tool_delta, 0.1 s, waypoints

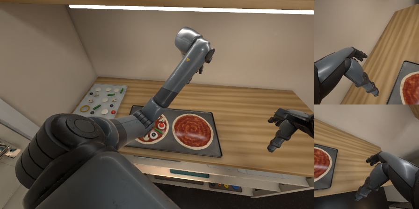R 381 356 193, 0 100 0, 62 0 79, 96, tips 17 -13 122, 29 106 123, 6 107 125, -18 107 121. L 183 357 517, 0 100 0, -62 0 -79, 96, tips 17 13 122, 29 -106 123, 6 -107 125, -18 -107 121. Base. Head 38 48. Camera 1451, 0 74 67, 100 0 0

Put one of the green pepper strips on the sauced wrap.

R500500500 L500500499500500500495m500533495r502520501 B500500501 E496501
